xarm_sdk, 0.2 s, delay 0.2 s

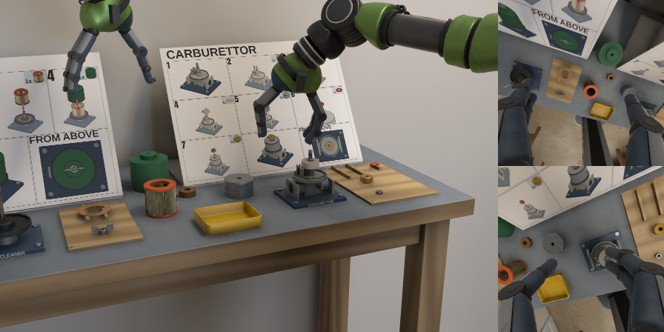R 572 -60 131, 26 0 -97, -46 -88 -13, 71, tips 0 -44 146, 12 43 147, -12 43 147. L 716 221 239, 4 0 -100, 0 -100 0, 126, tips 0 75 145, 12 -74 147, -12 -74 147. Base. Camera -308 627 423, 79 -54 -31, -57 -82 -1
right.set_servo_cartesian([572.3, -59.9, 130.6, -172.6, -13.1, -29.4])
right.set_gripper_position(478)
right.move_thumb(0.0, -44.5, 145.7)
right.move_index(11.5, 43.5, 146.8)
right.move_middle(-11.5, 43.5, 146.8)
left.set_servo_cartesian([715.9, 220.9, 238.8, 180.0, -2.2, 0.0])
left.set_gripper_position(850)
left.move_thumb(0.0, 75.2, 145.4)
left.move_index(11.5, -74.1, 146.5)
left.move_middle(-11.5, -74.1, 146.5)
base.move(0.0, 0.0, 0.0)

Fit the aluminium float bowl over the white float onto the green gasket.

right.set_servo_cartesian([607.8, -21.8, 109.4, -172.8, -30.1, 4.9])
right.set_gripper_position(481)
right.move_thumb(0.0, -44.8, 145.7)
right.move_index(11.5, 43.9, 146.8)
right.move_middle(-11.5, 43.9, 146.8)
left.set_servo_cartesian([716.0, 221.0, 238.8, 180.0, -2.2, 0.0])
base.move(0.0, -0.1, 0.0)
